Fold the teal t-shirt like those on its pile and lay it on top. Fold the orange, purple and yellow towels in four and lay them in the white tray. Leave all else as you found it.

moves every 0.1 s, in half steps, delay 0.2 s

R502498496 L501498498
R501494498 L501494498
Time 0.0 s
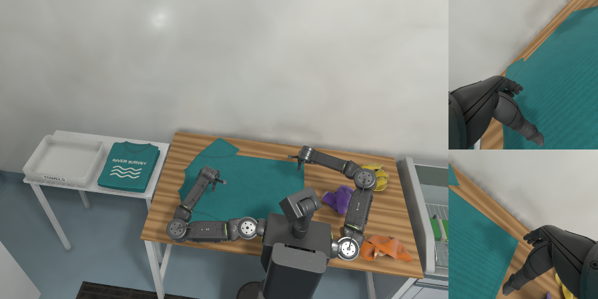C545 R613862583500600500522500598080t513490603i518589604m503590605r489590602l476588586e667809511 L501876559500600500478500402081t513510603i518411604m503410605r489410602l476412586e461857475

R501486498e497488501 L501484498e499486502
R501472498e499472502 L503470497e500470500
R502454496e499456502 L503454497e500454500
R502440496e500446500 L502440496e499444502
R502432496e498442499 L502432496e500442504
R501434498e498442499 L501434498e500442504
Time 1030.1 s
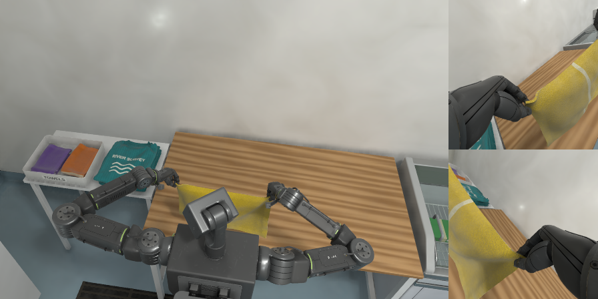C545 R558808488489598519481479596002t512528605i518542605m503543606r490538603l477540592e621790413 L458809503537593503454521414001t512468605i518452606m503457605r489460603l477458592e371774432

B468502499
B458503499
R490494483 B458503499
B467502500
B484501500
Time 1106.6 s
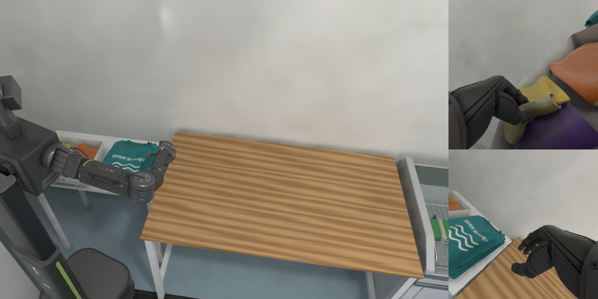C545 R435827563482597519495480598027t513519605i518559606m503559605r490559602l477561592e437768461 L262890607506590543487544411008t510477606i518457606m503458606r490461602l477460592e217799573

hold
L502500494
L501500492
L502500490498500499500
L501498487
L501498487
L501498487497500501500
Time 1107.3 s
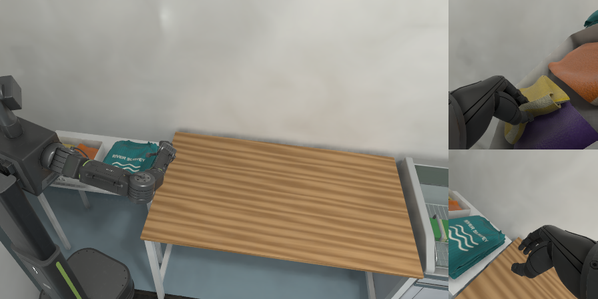C545 R435827563482597519495480598027t513519605i518559606m503559605r490559602l477561592e437768461 L262890606506590543488543411008t510478606i518457606m503458606r490461602l477460592e217799573

hold
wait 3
L502500496
Lt502494499i500501500m500499500r499497501l499497501
L502498494498500499500t502500499i500490502m500490501r499488501l497487502
L502498494t502506499i500483501m500483500r499480500l499477501
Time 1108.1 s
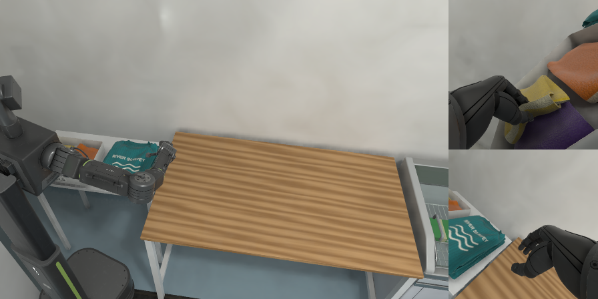C545 R435827563482597519495480598027t513519605i518559606m503559605r490559602l477561592e437768461 L262890605506591541487542410008t510478606i518457606m503458606r490461602l477460592e216799573

L502498494497500501500t502507499i499484500m500479501r500481500l501478499
L502498494497500501500t501507499i500485498m500487499r501488499l502485498
L502498496497500501500i500491498r501492499
L500498496497500501500i500496499l501498499
L500498494497500501500i500499500
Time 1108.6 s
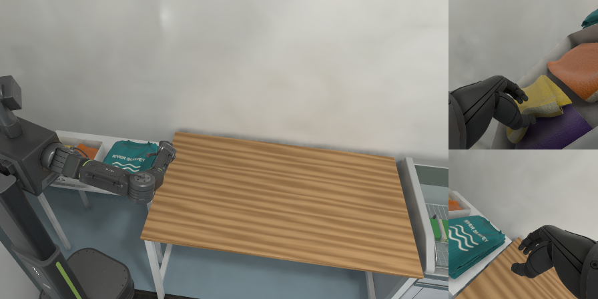C545 R435827563482597519495480598027t513519605i518559606m503559605r490559602l477561592e437768461 L262890604505592540487540409033t513484605i517439606m503437606r489440603l476436592e216798573

L500498494497500501500
L502498494
L502498494498500499500
L504498495498500499500
hold
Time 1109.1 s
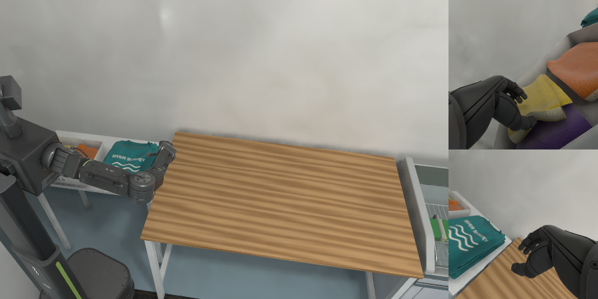C545 R435827563482597519495480598027t513519605i518559606m503559605r490559602l477561592e437768461 L261889603505592538487538408036t513485604i518437606m503437605r489436602l477435591e215797573

hold
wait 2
L500494494
L499486491497500501500
L500480489
L500478489
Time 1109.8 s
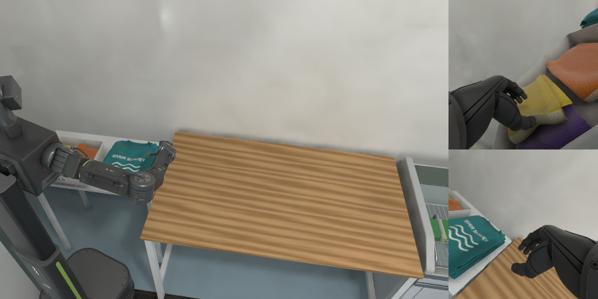C545 R435827563482597519495480598027t513519605i518559606m503559605r490559602l477561592e437768461 L262889603505593537487537408036t513485604i518437606m503437605r489436602l477435591e215797573

L501478487
L501478487498500499500
L501478487
L503478488497500501500
L503478488497500501500
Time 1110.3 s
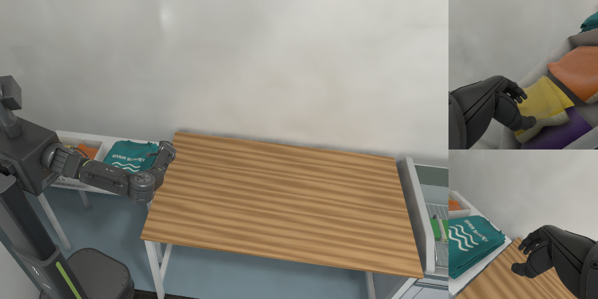C545 R435827563482597519495480598027t513519605i518559606m503559605r490559602l477561592e437768461 L261884601505593536487536408036t513485604i518437606m503437605r489436602l477435591e213793573

L502476490
L502466496498500499500
L503454503498500499500
L502446510497500501500
L506442511
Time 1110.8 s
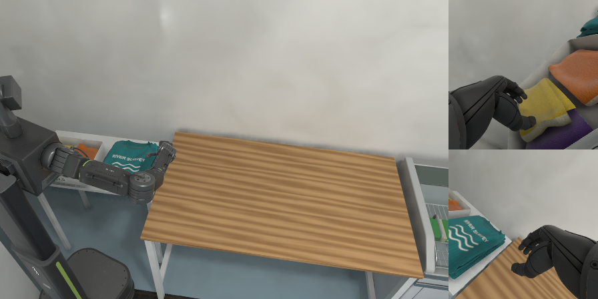C545 R435827563482597519495480598027t513519605i518559606m503559605r490559602l477561592e437768461 L261879600504594534487534407036t513485604i518437606m503437605r489436602l477435591e211789573

L505442513497500501500
L505442513
L505442513498500499500
L506444511498502499500
L505460509
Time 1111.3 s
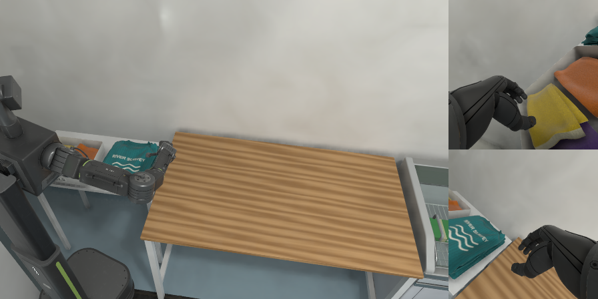C545 R435827563482597519495480598027t513519605i518559606m503559605r490559602l477561592e437768461 L261868602504595531487532406036t513485604i518437606m503437605r489436602l477435591e207780572

hold
hold
hold
hold
Rt500499500i500501500m500501500r500502500l500501500 L517482507497506501500t500502500i500497500m500498500r500497500l500497500
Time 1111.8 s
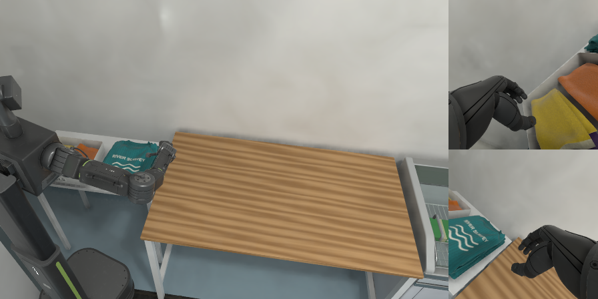C545 R435827563482597519495480598027t513519605i518559606m503559605r490559602l477561592e437768461 L262860604504595530486531406036t513485604i518437606m503437605r489436602l477435591e205774571

Rt500494500i500507500m500507500r500507500l500507500 L530464517495514502500t500508500i500492500m500492500r500492500l500491500
Rt500488500i500512500m500512500r500512500l500512500 L539448525493520501500t500513500i500487500m500487500r500487500l500487499
Rt500483500i500517500m500517500r500516500l500515499 L544442529493524501500t500517500i500484500m500483500r500485500l500486497
Rt500481500i500518500m500517500r500515500l500515497 L546440530493526501500t500517500i500485500m500482500r500482500l500487495
Rt500482499i500515500m500518500r500519500l499514495 L546440530492526503500t500514498i500489499m500486499r500488500
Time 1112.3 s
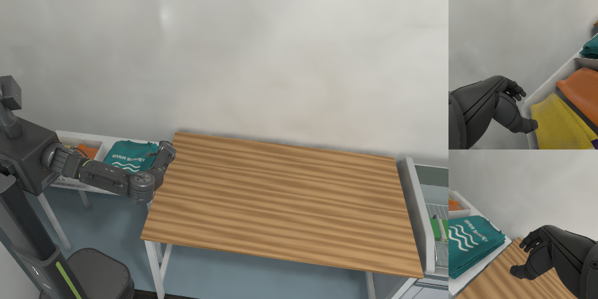C545 R435827563482597519495480598042t513512605i518567606m503567606r490567602l477570592e437768461 L266855607505596527479527406054t513494605i518427606m503427606r489427602l477424591e204770571

Rt500486498i500513498m500514499r500513500l499511495 L546440530490524502500i500492498l500494497
L547440528491524501500t500503499r500496500
Rr500504500 L552444522493526501500m500499500l500498499
L557450515495528502500t500501500
L561454510497530503500
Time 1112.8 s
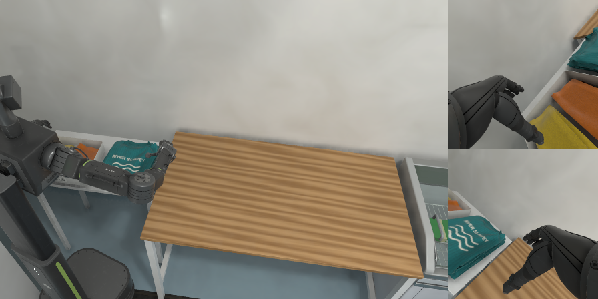C545 R435827563482597519495480598080t513490604i518588604m503589605r490588602l476587586e437768461 L274843613508598519462521410081t513510603i518415605m503411605r489411602l477413586e203763570

L564458507497530503500
L565458505497530503500
L563458505497530503500
L563458505497530503500
L563458505497530503500
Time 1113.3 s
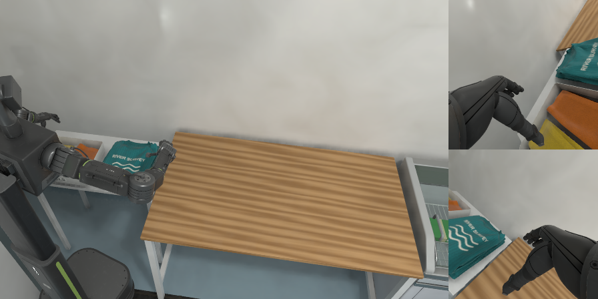C545 R435827563482597519495480598080t513490603i518589604m503589605r490590602l476588586e437768461 L286833616508599514444516419081t513511603i518415605m503411605r489410602l477412586e204764572

L565458505496530505500
L563460505496530505500
L564460503494530504500
L564460503494530504500
L564460503495530502500e523504527
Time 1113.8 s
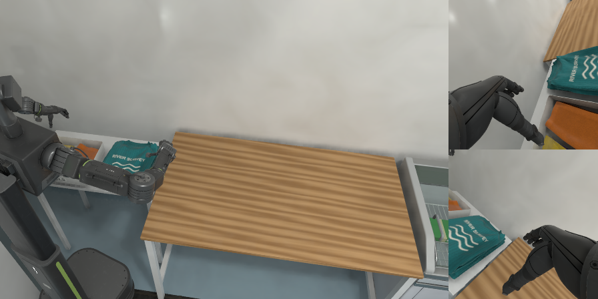C545 R435827563482597519495480598080t513490603i518589604m503589605r490590602l476588586e437768461 L298825617508599510428512432081t513511603i518415605m503411605r489410602l477412586e208770578

L564460503497530503500
L564460503497530503500
L560462501496530505500
L546472500497522503500
hold
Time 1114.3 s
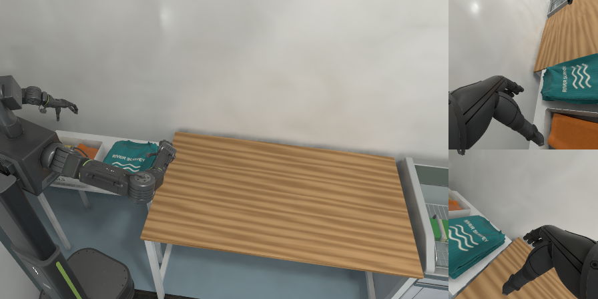C545 R435827563483597519495480598080t513490603i518589604m503589605r490590602l476588586e437768461 L310816619507600505415509448081t513511603i518415605m503411605r489410602l477412586e216774586

hold
hold
hold
hold
hold
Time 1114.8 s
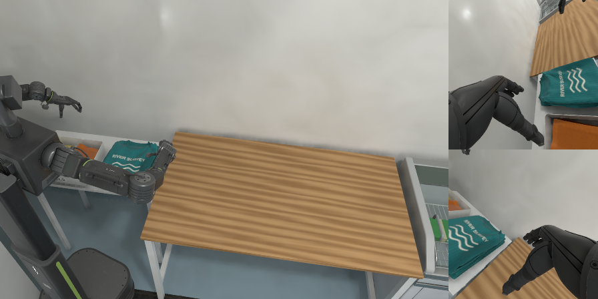C545 R435827563482597519495480598080t513490603i518589604m503589605r490590602l476588586e437768461 L314813619506600503411507454081t513511603i518415605m503411605r489410602l477412586e221776590

hold
R510506491 L504504495
R511506489 L505504493
hold
hold
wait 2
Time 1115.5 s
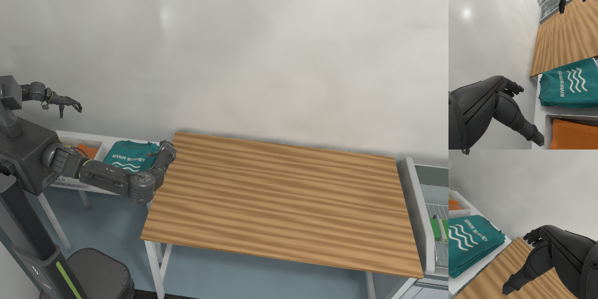C545 R436827563482597519495480598080t513490603i518589604m503589605r490590602l476588586e437768461 L314813619506600503411507454081t513511603i518415605m503411605r489410602l477412586e221776590

hold
hold
hold
hold
hold
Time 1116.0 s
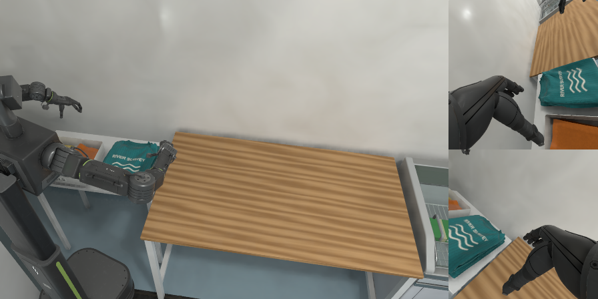C545 R436827563482597519495480598080t513490603i518589604m503589605r490590602l476588586e437768461 L314813619506600503411507454081t513511603i518415605m503411605r489410602l477412586e221776590

hold
hold
hold
hold
hold
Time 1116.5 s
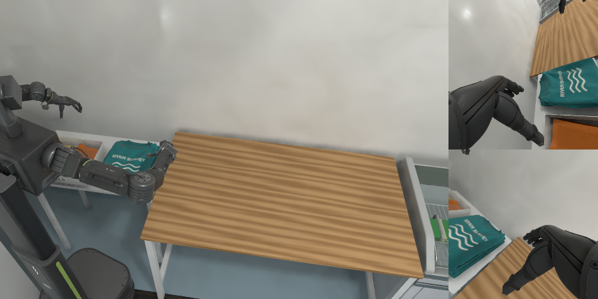C545 R436827563482597519495480598080t513490603i518589604m503589605r490590602l476588586e437768461 L314813619506600503411507454081t513511603i518415605m503411605r489410602l477412586e221776590

done
